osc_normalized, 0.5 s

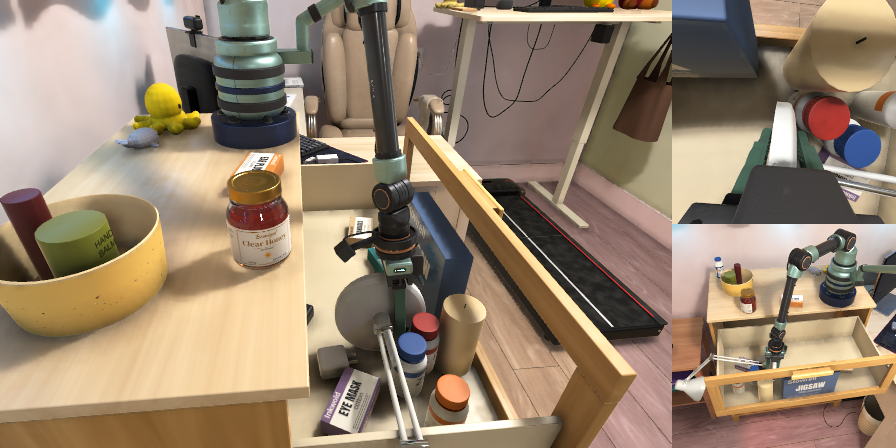R 360 249 67, 14 10 -99, 99 -7 13, 32. Camera 819 94 561, -84 8 -53, 9 100 1

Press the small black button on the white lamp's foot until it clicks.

[-0.058, -0.038, 0.399, 0.000, 0.000, 0.000, 0.21]
